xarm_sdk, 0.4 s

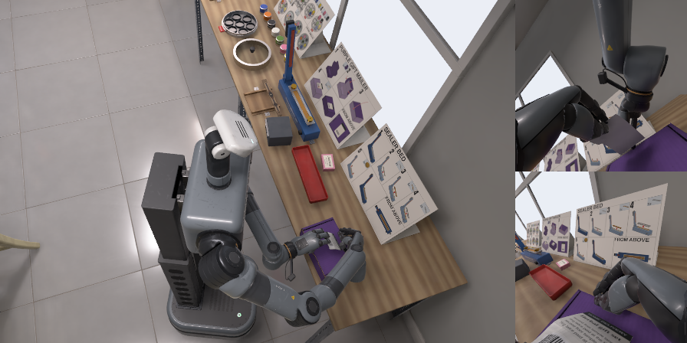R 520 111 900, -47 57 -67, 77 64 0, 0, tips 16 42 123, 24 52 125, 6 53 125, -12 44 117. L 438 37 977, 69 44 -58, -52 -26 -81, 0, tips 17 -41 124, 24 -54 125, 6 -54 125, -13 -49 121. Base. Camera 145 -560 2458, 1 51 -86, 99 9 6
right.set_servo_cartesian([519.8, 110.8, 900.5, 179.7, -48.0, 130.1])
right.set_gripper_position(0)
right.move_thumb(16.1, 41.6, 123.0)
right.move_index(23.9, 52.4, 124.9)
right.move_middle(5.6, 52.8, 124.6)
right.move_ring(-12.4, 44.2, 117.1)
left.set_servo_cartesian([437.9, 36.6, 976.8, -125.5, 2.7, -59.5])
left.set_gripper_position(0)
left.move_thumb(16.9, -41.1, 123.6)
left.move_index(24.1, -54.2, 124.9)
left.move_middle(5.6, -54.4, 124.8)
left.move_ring(-12.7, -48.9, 120.7)
base.move(0.0, 0.0, 0.0)

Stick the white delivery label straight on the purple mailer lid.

right.set_servo_cartesian([527.4, 101.1, 917.6, 179.0, -48.0, 131.1])
right.move_thumb(16.4, 44.5, 122.1)
right.move_index(23.9, 50.2, 124.2)
right.move_middle(5.6, 52.6, 124.5)
right.move_ring(-13.4, 51.3, 121.0)
left.set_servo_cartesian([438.5, 37.2, 976.3, -125.5, 2.7, -59.5])
left.move_thumb(17.9, -48.3, 120.6)
left.move_index(24.2, -49.6, 123.4)
left.move_middle(5.6, -51.4, 123.6)
left.move_ring(-12.9, -48.8, 120.7)
